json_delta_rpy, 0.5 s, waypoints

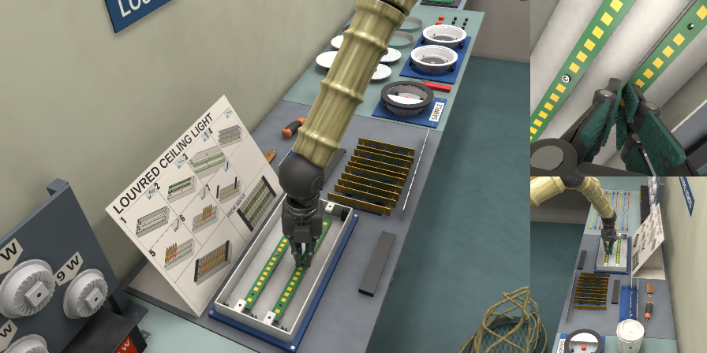R 705 154 36, 0 0 -100, -97 -25 0, 7. Camera 515 742 812, 31 -69 -66, -94 -34 -8

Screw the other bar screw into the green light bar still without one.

{"arm": {"position": {"x": -5.0, "y": 0.1, "z": -1.2}, "rotation": {"roll": 0.0, "pitch": 0.1, "yaw": -21.2}, "grip": 0.00}}
